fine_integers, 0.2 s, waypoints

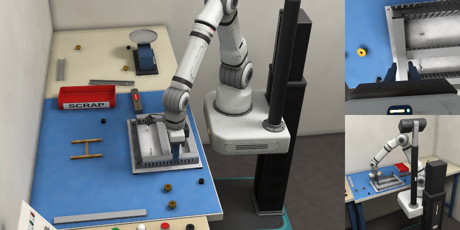R 327 374 901, 0 0 -100, 8 -100 0, 32. Base. Camera 422 1657 1959, -5 -82 -57, -100 6 0
32690,37444,90078,-31378,-1228,-51,3194,0,0,0

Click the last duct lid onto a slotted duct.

32680,37457,93244,-31357,-1226,-76,3194,-9,1,4
